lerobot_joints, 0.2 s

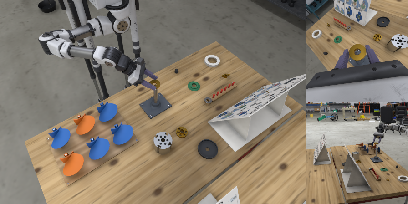R joints 97 91 -78 130 -66 50 -20, 656 -59 209, 50 59 -64, 76 -65 0, 51. Torso joints 637. Base. Camera 1177 -411 952, -48 32 -82, 57 82 -1
{"j1.pos": 96.8, "j2.pos": 91.1, "j3.pos": -77.7, "j4.pos": 130.3, "j5.pos": -65.9, "j6.pos": 50.2, "j7.pos": -19.7, "grip.pos": 46, "t1.pos": 637.5, "forward.pos": 0.0, "left.pos": 0.0, "turn_left.pos": 0.0}

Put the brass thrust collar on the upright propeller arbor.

{"j1.pos": 97.2, "j2.pos": 91.0, "j3.pos": -78.5, "j4.pos": 131.8, "j5.pos": -67.0, "j6.pos": 49.3, "j7.pos": -18.8, "grip.pos": 37, "t1.pos": 637.5, "forward.pos": -0.1, "left.pos": 0.1, "turn_left.pos": 0.0}
